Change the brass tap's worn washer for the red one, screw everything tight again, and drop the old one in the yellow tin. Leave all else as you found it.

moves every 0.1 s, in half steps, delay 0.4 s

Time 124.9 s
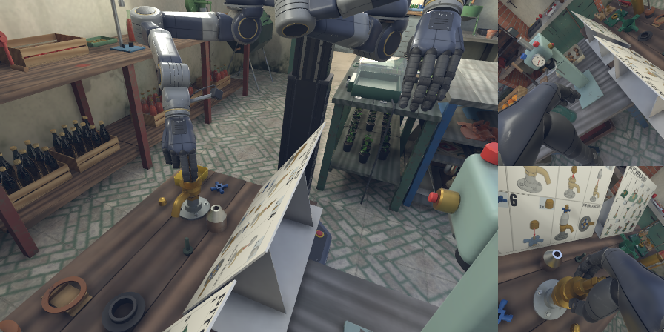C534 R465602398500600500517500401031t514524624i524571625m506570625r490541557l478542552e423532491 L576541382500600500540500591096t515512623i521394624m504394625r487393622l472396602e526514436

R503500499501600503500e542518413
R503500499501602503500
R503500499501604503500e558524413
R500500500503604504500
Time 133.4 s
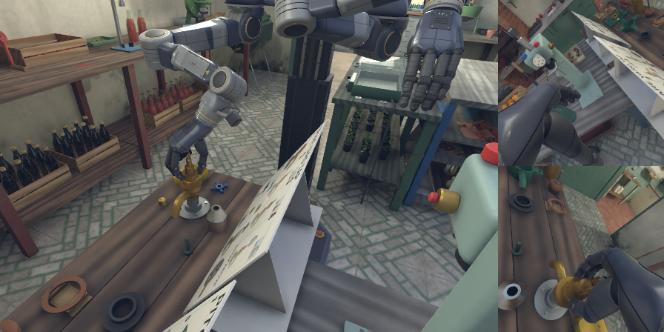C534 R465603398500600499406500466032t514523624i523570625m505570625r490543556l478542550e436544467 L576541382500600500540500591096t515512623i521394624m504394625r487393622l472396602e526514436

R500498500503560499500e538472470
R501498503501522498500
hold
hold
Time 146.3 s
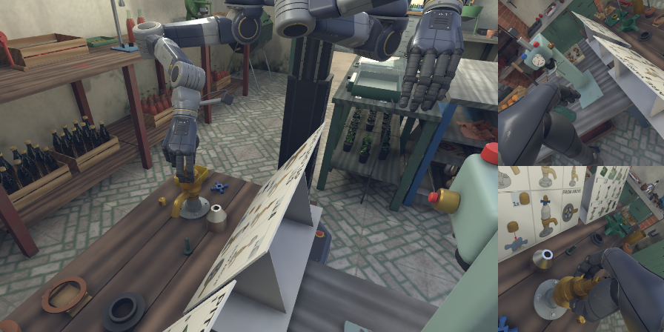C534 R465603398500600500487500401030t513524624i525570625m505570625r490542556l478541551e424542490 L576541382500600500540500591096t515512623i521394624m504394625r487393622l472396602e526514436

R500500500502604501500
R500500500504604502500t508538485
R502500501504604502500e567502426
R501502503504602502500e561466428
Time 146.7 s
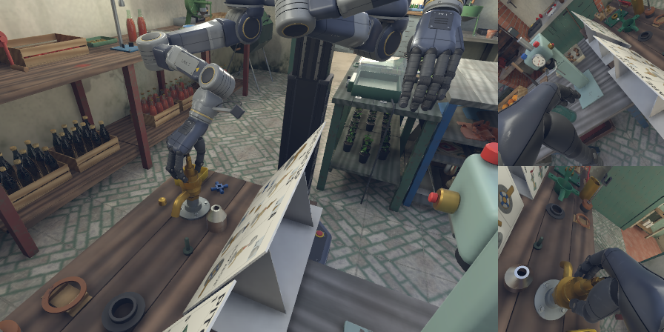C534 R465603398501600499425500434031t513524624i524570625m505569624r490543555l478541551e430547476 L576541382500600500540500591096t515512623i521394624m504394625r487393622l472396602e526514436

R501502503502602501500t509536485i498481494m500484494e554444438
R501500503503594499500e549450451
R503500504503558499500t514535487i497482495m500484494
hold
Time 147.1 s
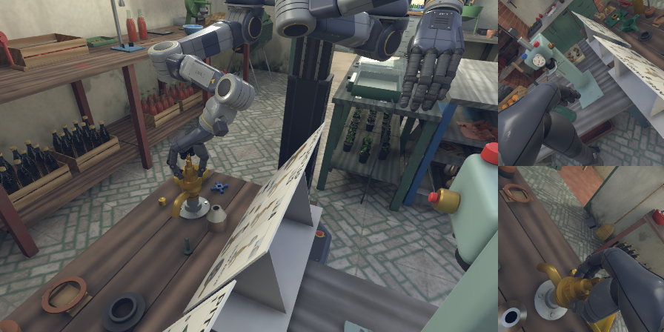C534 R465603397500600499400500505031t511524624i524569625m505570625r490543555l478541551e443550459 L576541382500600500540500591096t515512623i521394624m504394625r487393622l472396602e526514436

Rt517534488i496483495
Rt518533488
Rt513524493i497488497m499488496e504494496
R503498504t504507499i499496499m500496499
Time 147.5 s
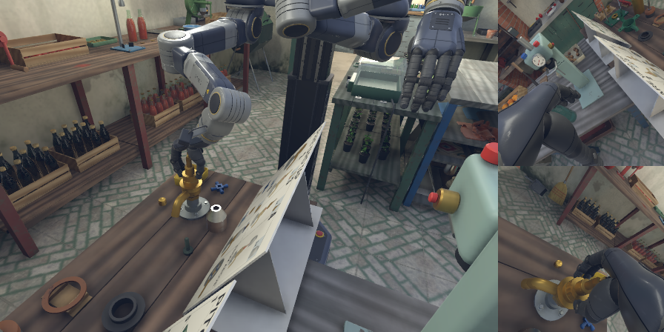C534 R465603397499600500416499555030t507525623i525569625m507571625r490543555l478541551e453541449 L576541382500600500540500591096t515512623i521394624m504394625r487393622l472396602e526514436

R501496503t499499500i500501500m500501500e501486498
Rt499498500i500502500m500502500e501484498
R501492503t500497500i500503500m500503500
R502484501500502500500t501496500i500504500m500504500e504482497
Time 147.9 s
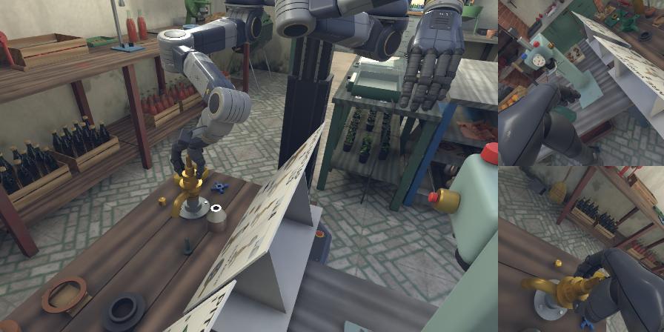C534 R465603397499600500416499555031t507524623i524569625m507571625r490543555l478541551e453540449 L576541382500600500540500591096t515512623i521394624m504394625r487393622l472396602e526514436

R502474501500498500500t505487500i500512500m500512500r500499502l501498503e500470500
R501458503500480500500t506484500i500515500m499516500r500498506l500498505e494446504 Le500500500
R501444503500462500500t506488501i499512500m499511500r500498504l500499504e487426512
R501434503500450500500t504494501m499504500r500498506l500499502e488408519
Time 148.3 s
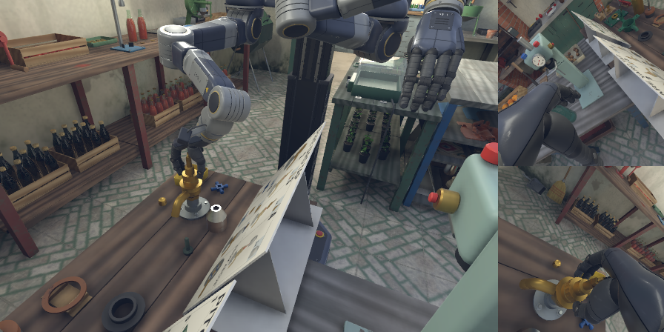C534 R465602397499600500417499555036t506522623i525572625m507574625r490543555l478541551e453538449 L576541382500600500540500591096t515512623i521394624m504394625r487393622l472396602e526514436

R501434503500446500500r500499505l500500502e484420528
R501444503500444500500e480442530
R503458499501442498500t501500500r500500502l501500502
R511474492500442500500r500500502l501500502
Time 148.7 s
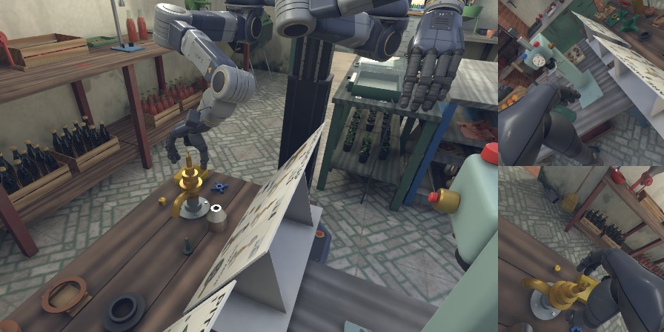C534 R465592397499600500407499538066t513506624i524587626m506588625r490541560l478540555e451526450 L576541382500600500540500591096t515512623i521394624m504394625r487393622l472396602e526514436

R519492485500444500500r500500501
R529508479500444500500l500500502
R537522472500444500500
R543544464500444500500
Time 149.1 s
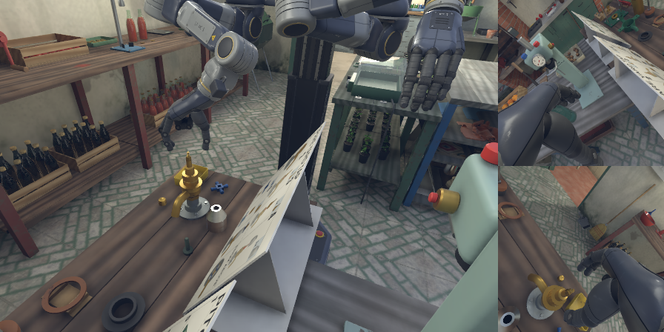C534 R465581397500600500400500495067t515506625i524588626m506588625r490540565l479539557e447512457 L576541382500600500540500591096t515512623i521394624m504394625r487393622l472396602e526514436

R547562461498444499500
R546574463498444499500
R539580468498444499500e501544489
R527576478498444499500e494538499
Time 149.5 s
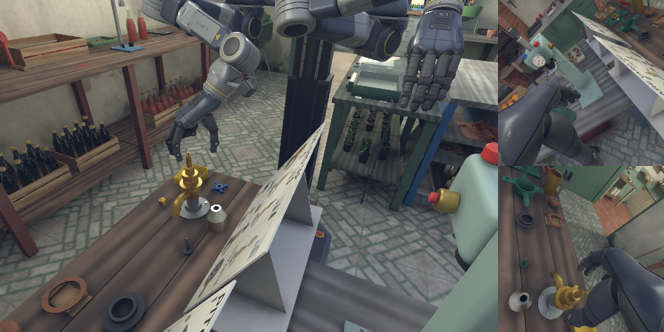C534 R472585391499600501412499453067t515506625i524588626m506588625r490540566l479539559e444513459 L576541382500600500540500591096t515512623i521394624m504394625r487393622l472396602e526514436

R517564488498442499500e483532512
R508550497499442497500e477528520
R504536500499450497500e478518520
R499520502498472499500e487510513
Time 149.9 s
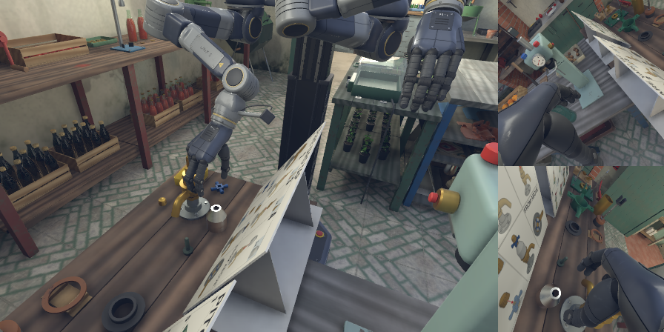C534 R481601383499600501440500420067t515506625i524588626m506588625r490540566l479539560e445522456 L576541382500600500540500591096t515512623i521394624m504394625r487393622l472396602e526514436

hold
hold
R502500501500500500500
hold
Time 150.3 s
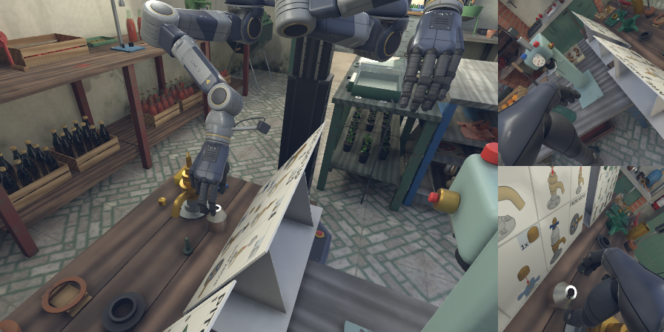C534 R483612382499600500476500403067t515506625i524588626m506588625r490540566l479539560e440527460 L576541382500600500540500591096t515512623i521394624m504394625r487393622l472396602e526514436

hold
R501498503
hold
R501508503
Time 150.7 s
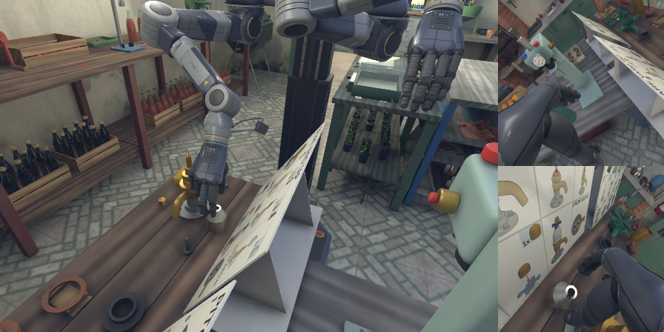C534 R483612382499600500476500403067t515506625i524588626m506588625r490540566l479539560e440527460 L576541382500600500540500591096t515512623i521394624m504394625r487393622l472396602e526514436

R501524503
R501538503
R499542502
R501540503
R501532503e509520491
R501524503
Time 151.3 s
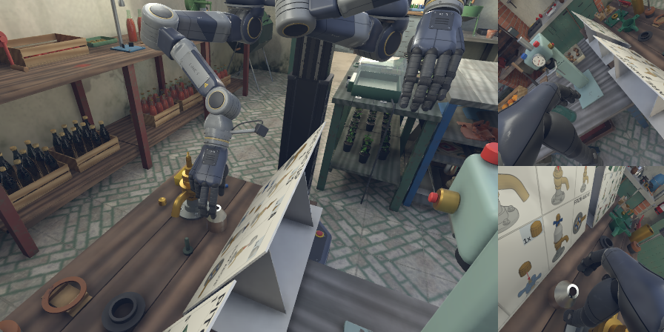C534 R483615382499600500476500403067t515506625i524588626m506588625r490540566l479539560e440531460 L576541382500600500540500591096t515512623i521394624m504394625r487393622l472396602e526514436

R502516501
R502510501
hold
hold
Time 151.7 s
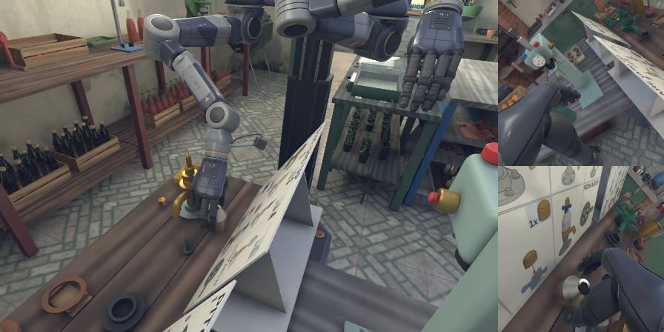C534 R482624382499600500476500403067t515506625i524588626m506588625r490540566l479539560e441536459 L576541382500600500540500591096t515512623i521394624m504394625r487393622l472396602e526514436

hold
hold
hold
R498496504
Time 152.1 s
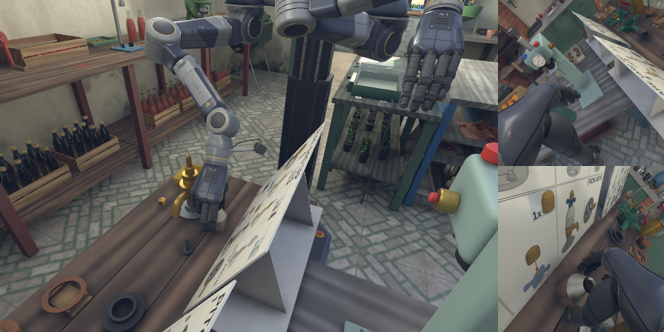C534 R483626382499600500476500403067t515506625i524588626m506588625r490540566l479539560e441537459 L576541382500600500540500591096t515512623i521394624m504394625r487393622l472396602e526514436

hold
R501498503
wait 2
Rt500504500i500495500m500495500
Rt500511500i500488500m500488500
Rt500511500m500488500
Rt500511500i500489500m500489500
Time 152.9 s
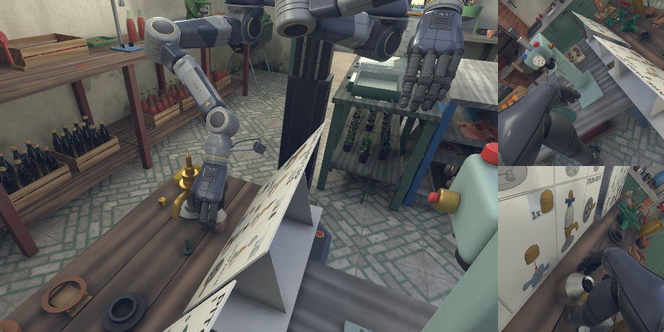C534 R482625382499600500476500403067t515506625i524588626m506588625r490540566l479539560e441537459 L576541382500600500540500591096t515512623i521394624m504394625r487393622l472396602e526514436

Rt500503500i500498500m500495500
Ri500498499m500499499
Rt501510498i499496499m500497498r500500498l500500498
Rt501517497i499492499m500494498r500500497l501500497
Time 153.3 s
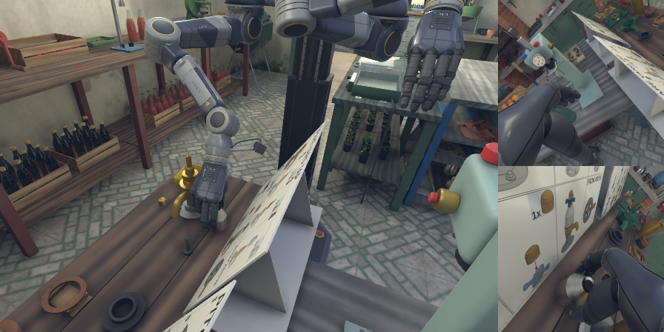C534 R482625382499600500476500403048t515514625i524578626m506577625r490540566l479539560e441537459 L576541382500600500540500591096t515512623i521394624m504394625r487393622l472396602e526514436

R502496501t501517497i499492499m500493498
R502486501t501517497i499489498m500491498r500500497l501501497
R502472501t501517497m500490498r500500497
R501458503l500500498
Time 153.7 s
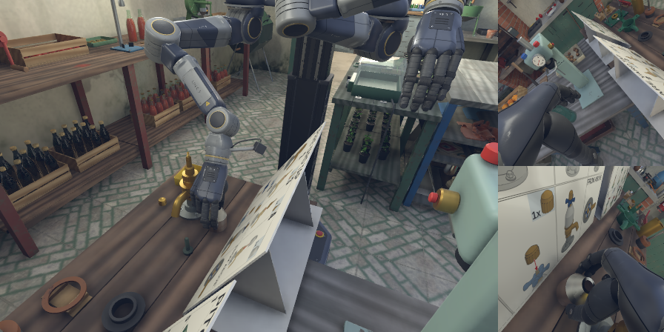C534 R482625382499600500476500403046t515516624i524577625m506576625r490540564l479539558e441537459 L576541382500600500540500591096t515512623i521394624m504394625r487393622l472396602e526514436

R501444503i499490499m500491498r500500497l500500498e496460504 Le500500500
R499426502e497446505
R499410502t501518497r500501497l500501498e494444512
R497404505e489442521
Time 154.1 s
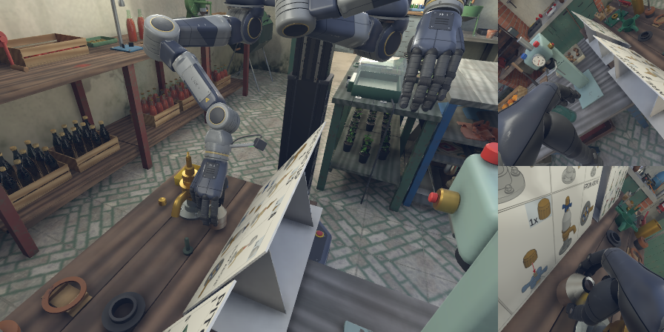C534 R482620382499600500476500403045t515516624i524576625m506575625r490540561l479540555e440534460 L576541382500600500540500591096t515512623i521394624m504394625r487393622l472396602e526514436

R493404510e493438523
R488404514r500501498l500501498e492440529
R481408520e487448538
R473416527e480460548
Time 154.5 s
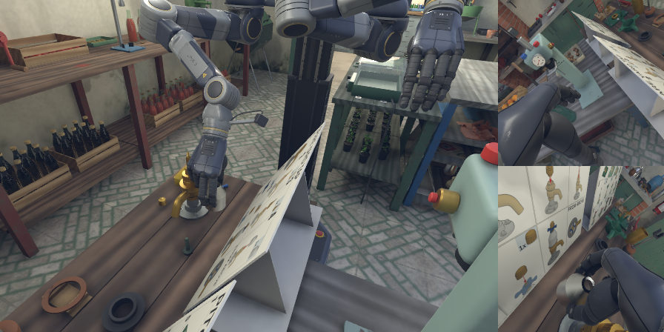C534 R482602383499600500476500403045t515516624i524576626m506575625r490541558l479541553e438521463 L576541382500600500540500591096t515512623i521394624m504394625r487393622l472396602e526513436

R468426533r499502499e468492553
R460442538e461522554
R458462539e463536551
R461484536e468540546
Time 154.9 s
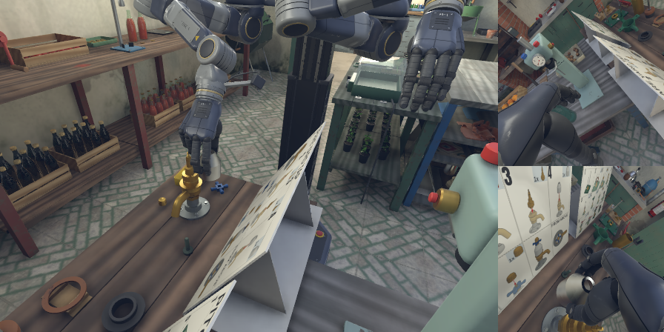C534 R478584386499600500476500403045t515516624i524576626m506575625r490541556l478542551e436511469 L576541382500600500540500591096t515512623i521394624m504394625r487393622l472396602e526513436

R467500530
R478512522
R491516513
R499510506
